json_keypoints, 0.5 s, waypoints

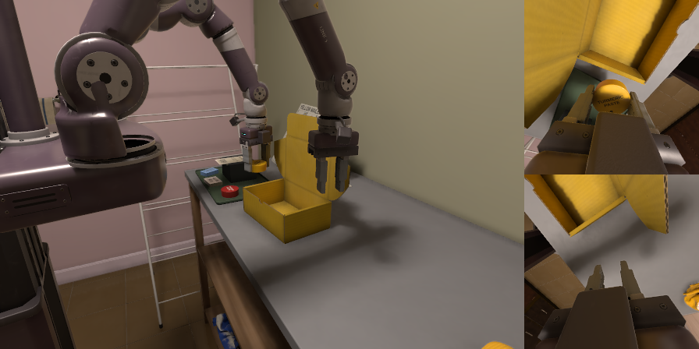R 474 -204 1022, -1 0 -100, 94 -35 -1, 32. L 480 136 983, -1 1 -100, -98 -19 0, 61. Base. Camera 25 -677 1272, 47 82 -33, 86 -51 -3
{"right": {"points": [474.4, -204.6, 1142.4, 449.2, -195.0, 1022.5, 498.3, -213.3, 1022.2]}, "left": {"points": [480.2, 134.6, 1102.9, 439.7, 128.5, 983.0, 519.3, 144.0, 982.8]}, "base": [0.0, 0.0, 0.000]}

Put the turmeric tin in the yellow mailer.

{"right": {"points": [474.3, -205.0, 1142.3, 449.1, -195.4, 1022.4, 498.3, -213.7, 1022.1]}, "left": {"points": [485.8, -29.0, 1090.2, 446.1, -28.2, 970.3, 525.1, -28.2, 970.1]}}
